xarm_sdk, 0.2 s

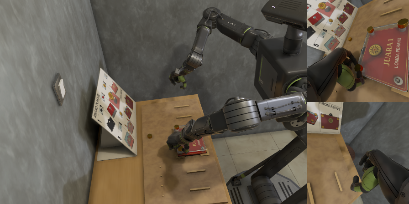R 442 -302 129, 1 0 -100, 64 -77 1, 21, tips 17 22 106, 17 72 108, 7 43 74, -10 41 65, -21 39 60. L 488 76 43, 0 1 -100, -67 74 1, 9, tips 18 -30 106, 18 -63 108, 7 -45 62, -10 -43 56, -22 -42 51. Base. Camera 550 970 992, 2 -80 -59, -99 6 -11
right.set_servo_cartesian([441.8, -302.3, 129.4, 179.6, -0.1, 39.7])
right.set_gripper_position(184)
right.move_thumb(17.0, 22.2, 106.3)
right.move_index(16.5, 72.4, 107.9)
right.move_middle(6.7, 43.4, 73.6)
right.move_ring(-10.1, 40.7, 65.4)
right.move_little(-21.5, 39.0, 59.5)
left.set_servo_cartesian([488.1, 76.3, 43.4, 179.6, 0.1, -137.9])
left.set_gripper_position(78)
left.move_thumb(18.3, -30.0, 106.2)
left.move_index(17.7, -62.6, 108.0)
left.move_middle(6.7, -44.9, 62.4)
left.move_ring(-10.2, -43.0, 56.0)
left.move_little(-22.0, -42.0, 50.6)
base.move(0.0, 0.0, 0.0)

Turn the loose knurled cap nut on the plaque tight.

right.set_servo_cartesian([442.3, -302.7, 129.1, 179.6, -0.1, 39.7])
right.move_index(16.4, 72.4, 107.9)
right.move_middle(6.7, 43.9, 73.1)
right.move_ring(-10.1, 40.7, 65.5)
right.move_little(-21.2, 39.1, 59.5)
left.set_servo_cartesian([486.6, 74.8, 43.4, 179.9, -0.3, -136.2])
left.set_gripper_position(67)
left.move_thumb(18.4, -29.4, 106.3)
left.move_index(17.7, -63.1, 108.0)
left.move_middle(6.7, -44.9, 62.3)
left.move_ring(-10.3, -43.2, 55.9)
left.move_little(-21.3, -41.2, 51.2)
base.move(0.0, -0.2, 0.0)
